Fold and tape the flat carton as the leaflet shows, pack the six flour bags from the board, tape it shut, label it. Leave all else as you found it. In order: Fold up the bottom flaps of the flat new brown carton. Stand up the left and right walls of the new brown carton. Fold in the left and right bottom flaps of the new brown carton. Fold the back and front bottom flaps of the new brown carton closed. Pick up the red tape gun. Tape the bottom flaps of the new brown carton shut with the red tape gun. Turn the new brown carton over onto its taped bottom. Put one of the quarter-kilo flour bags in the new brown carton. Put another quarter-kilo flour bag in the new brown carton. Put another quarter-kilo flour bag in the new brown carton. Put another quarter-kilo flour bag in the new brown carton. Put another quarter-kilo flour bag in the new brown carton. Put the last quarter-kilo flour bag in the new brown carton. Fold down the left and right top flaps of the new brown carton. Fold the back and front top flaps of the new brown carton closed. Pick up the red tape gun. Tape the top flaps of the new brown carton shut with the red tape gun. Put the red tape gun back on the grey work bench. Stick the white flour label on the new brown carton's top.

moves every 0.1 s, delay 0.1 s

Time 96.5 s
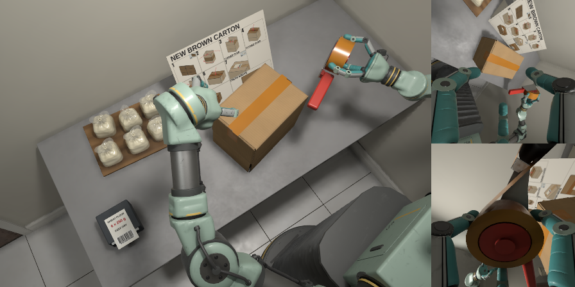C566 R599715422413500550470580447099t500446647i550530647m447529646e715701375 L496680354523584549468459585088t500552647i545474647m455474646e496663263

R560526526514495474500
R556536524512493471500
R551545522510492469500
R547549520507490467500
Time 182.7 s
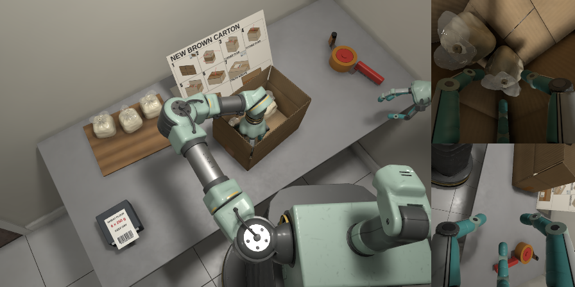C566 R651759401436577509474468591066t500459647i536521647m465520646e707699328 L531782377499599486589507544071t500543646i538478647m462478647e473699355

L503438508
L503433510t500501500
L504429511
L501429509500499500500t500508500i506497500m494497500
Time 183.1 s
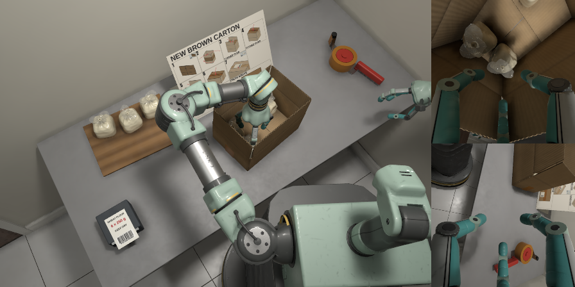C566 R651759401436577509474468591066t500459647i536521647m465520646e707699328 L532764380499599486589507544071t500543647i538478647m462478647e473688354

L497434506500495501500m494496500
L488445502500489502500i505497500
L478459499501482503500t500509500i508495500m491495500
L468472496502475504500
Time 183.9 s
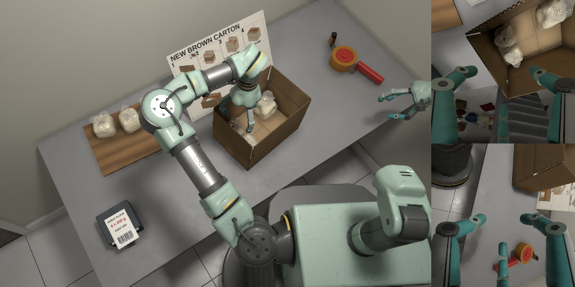C566 R651759401436577509474468591066t500459647i536521647m465520646e707699328 L519739381498599488565511575099t500558647i550471647m450471647e467672345

L451499490503461507500
L451499490503461506500e473502473
L451499490504461506500
L451499490504461506500
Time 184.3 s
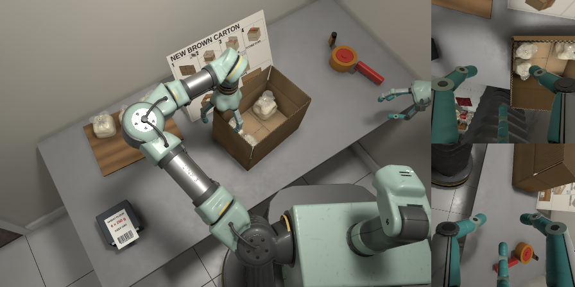C566 R651759401436577509474468591066t500459647i536521647m465520646e707700328 L504739379495599490528511595100t500558647i550471647m450471647e457673337

L451499490504461506500
L451499490504461506500
L451499490505461505500
L451499490505461505500
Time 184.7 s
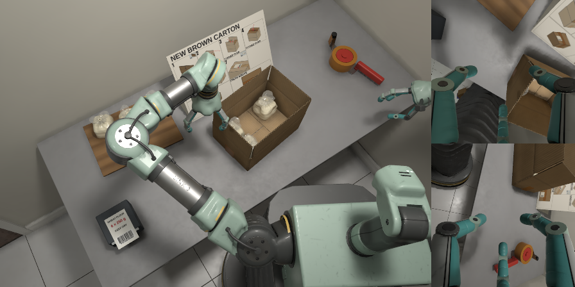C566 R651759401436577509474468591066t500459647i536521647m465520646e707700328 L489739376493599492486507599100t500558647i550471647m450471647e449674327

L451499490505461505500
L451499490505461505500
L451499490505461505500
L452499490505461505500
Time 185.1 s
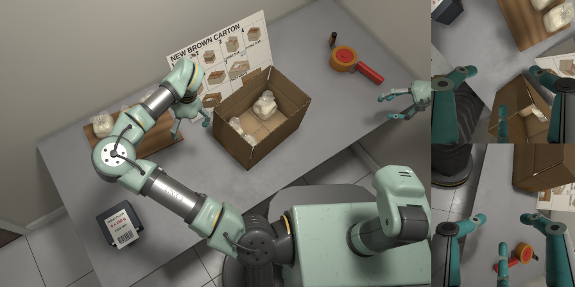C566 R651758401436577509474468591066t500459647i536521647m465520646e707700328 L474739374491599494447500585100t500558647i550471647m450471647e442677318

L452499491506461504500
L452499491506461504500
L451499490506461504500
L451499490506461504500
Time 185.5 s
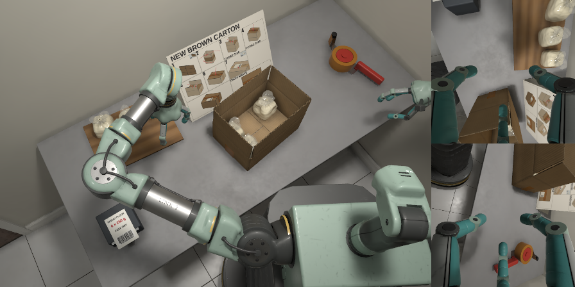C566 R651758401436577509474468591066t500459647i536521647m465520646e707700328 L459739371489599496417493556100t500558647i550471647m450471647e437681310

L452499490507461504500
L452500490507461503500
L452501490507461503500
L452503490507461503500
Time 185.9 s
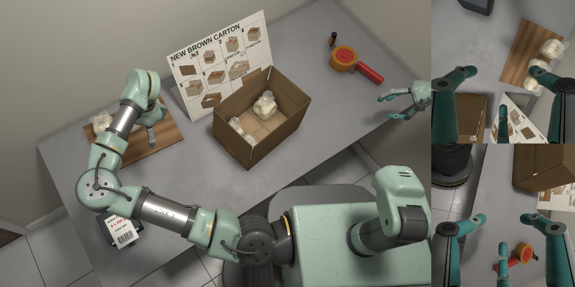C566 R650758401436577509474468591066t500459647i536521647m465520646e707700328 L444739369487599498402487517100t500558647i550471647m450471647e434685302

L453506490508462503500
L454508490508462503500
L454511490508462503500
L454512491508461502500
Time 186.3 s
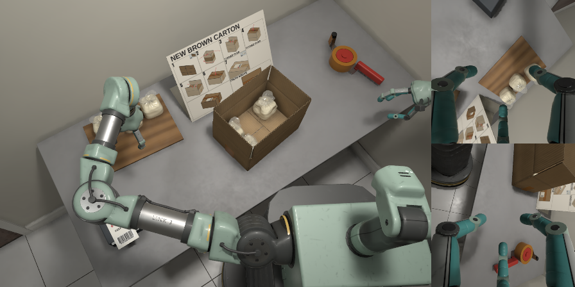C566 R650758401436577509474468591066t500459647i536521647m465520646e707700328 L429742367485599500404485475100t500558647i550471647m450471647e432689297

L454513491508461502500
L455514491509461502500
L455515490509461502500e499505492
L455516490509461501500
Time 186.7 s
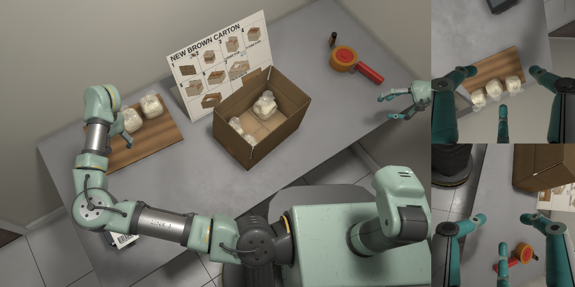C566 R650758401436577509474468591066t500459647i536521647m465520646e707700328 L415746364483598502423488437100t500558647i550471647m450471647e431693293

L455516490510461501500
L455516491510462501500
L455516490510462501500
L456516491510462501500
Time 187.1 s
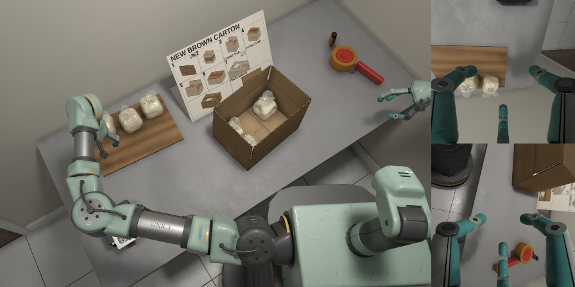C566 R650758401436577509474468591066t500459647i536521647m465520646e707700328 L401752362481598504455495411100t500558647i550471647m450471647e430694291

L456516491510462500500
L458515491510463500500
L461513492509466500500
L467511492508471501500
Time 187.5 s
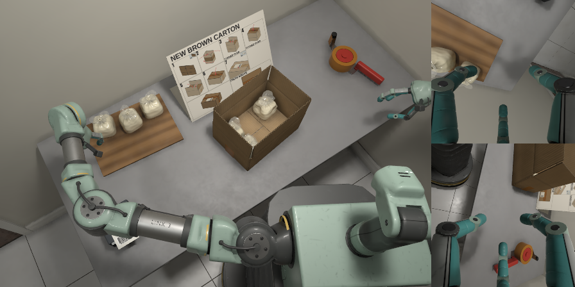C566 R650758401437577509474468591066t500459647i536521647m465520646e707700328 L387757360479598506494505400100t500558647i550471647m450471647e430696292

L475508494506478501500
L484505496505486501500
L492501497503492500500
L497499498
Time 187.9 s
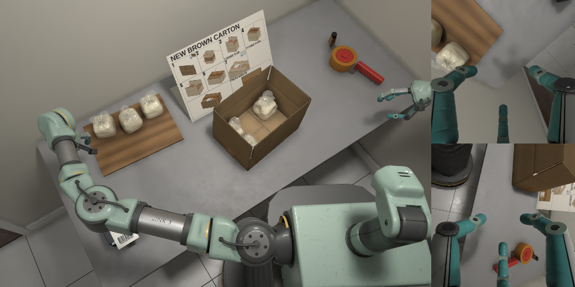C566 R650758401437577509474468591066t500459647i536521647m465520646e707700328 L379760359477597507517511402100t500558647i550471647m450471647e431697295

hold
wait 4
L502498499
L503498499
hold
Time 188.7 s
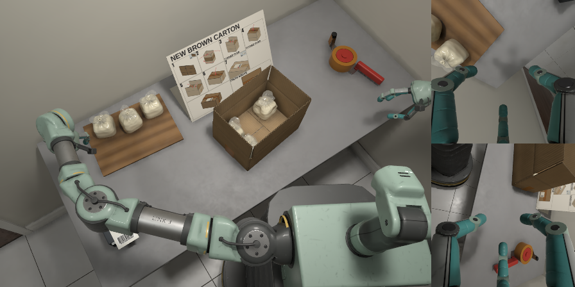C566 R650758401437577509474468591066t500459647i536521647m465520646e707700328 L378760358477597508519512403100t500558647i550471647m450471647e431697295

hold
hold
hold
B496505492
B489515477
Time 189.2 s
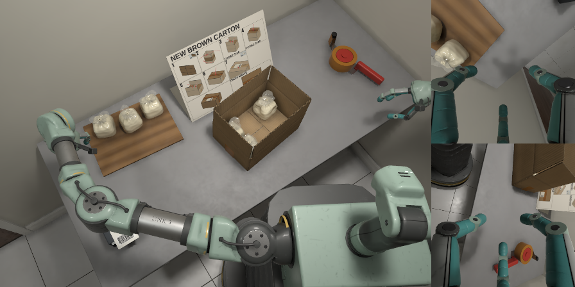C566 R650758401437577509474468591066t500459647i536521647m465520646e707700328 L379760358477597508519512403100t500558647i550471647m450471647e431697295

B482527459
B476536445
B472543436
L497501498500500500500 B470545432
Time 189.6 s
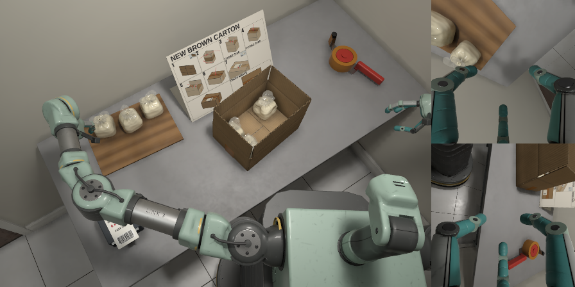C566 R655759386437577515484468593066t500459647i536521647m465520646e703699307 L381759372478597510509512401100t500558647i550471647m450471647e425697302

B471544433
B474539440
B479531453
B487519470
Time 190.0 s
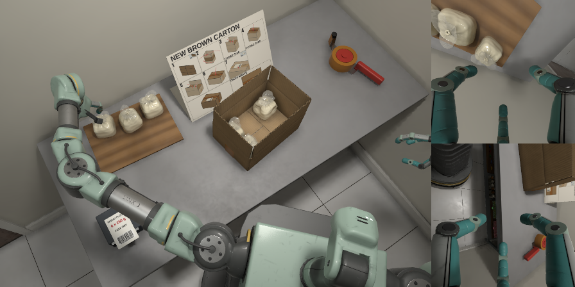C566 R656758356442577527501468595066t500459647i536521647m465520646e690700271 L384760394480597514490512401100t500558647i550471647m450471647e416697319

B495508487
hold
hold
hold
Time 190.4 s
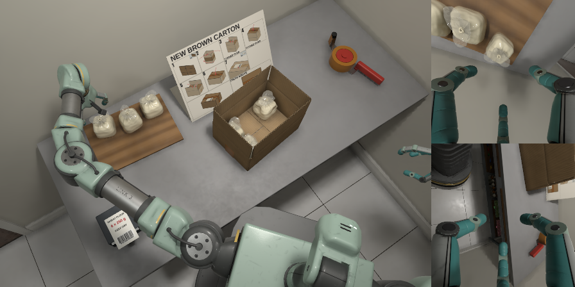C566 R656758349443577530507468594066t500459647i536521647m465520646e685700262 L387760401481597515485512402100t500558647i550471647m450471647e414697324

hold
hold
hold
hold
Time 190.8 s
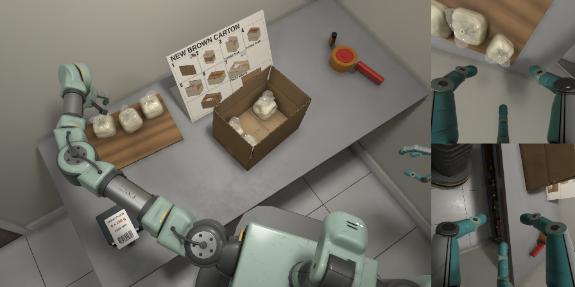C566 R657758349443577530506468594066t500459647i536521647m465520646e685699261 L387760401481597515485512402100t500558647i550471647m450471647e414697323

hold
hold
hold
hold
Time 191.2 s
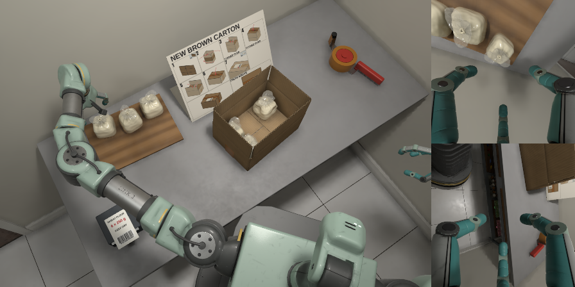C566 R657759349443577530507468595066t500459647i536521647m465520646e685700262 L387760401481597515485512402100t500558647i550471647m450471647e414697323

hold
L500498498
L501498499
L502498500
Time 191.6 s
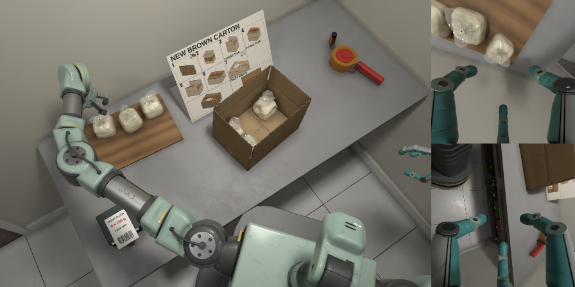C566 R657758349443577530506468594066t500459647i536521647m465520646e685700261 L387760401481597515485512402100t500558647i550471647m450471647e414697323

L503498502
L504499503500501500500
L504499503
L504499503
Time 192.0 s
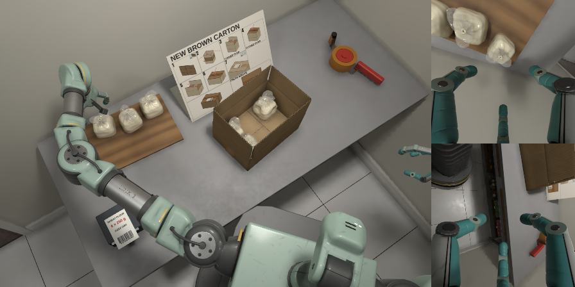C566 R657758349443577530506468594066t500459647i536521647m465520646e685700262 L388760402481597515485512402100t500558647i550471647m450471647e415697324

L503498503
hold
hold
L501498499
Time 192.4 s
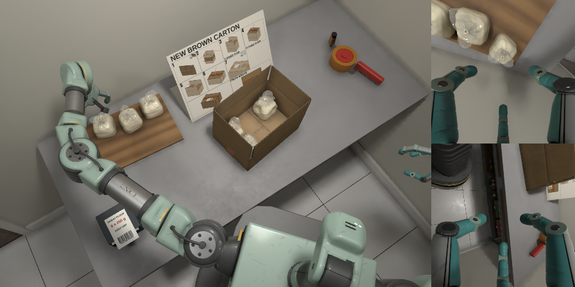C566 R657758349443577530506468595066t500459647i536521647m465520646e685700262 L388760403481597515484512402100t500558647i550471647m450471647e415697325

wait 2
L501498498500499500500
L501498499500496500500
L501498499500492500500
L501499500500488500500
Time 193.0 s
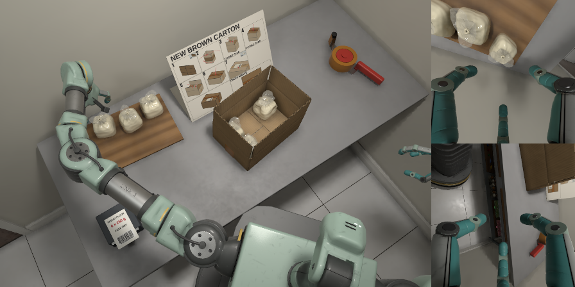C566 R657758349443577530506468594066t500459647i536521647m465520646e685700261 L389760403481597514486512402100t500558647i550471647m450471647e416697326

L500504499500484500500
L500510499500483500500
L500522499500485500500
L501533499500488500500
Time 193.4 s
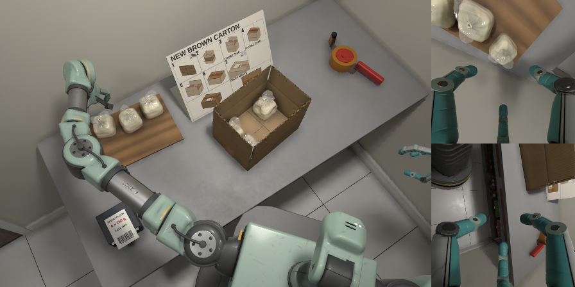C566 R657758349443577530507468594066t500459647i536521647m465520646e685700261 L388762403479597511502512401100t500558647i550471647m450471647e417697328

L501544499
L500551498500495500500
L500551498
L500548498501499500500
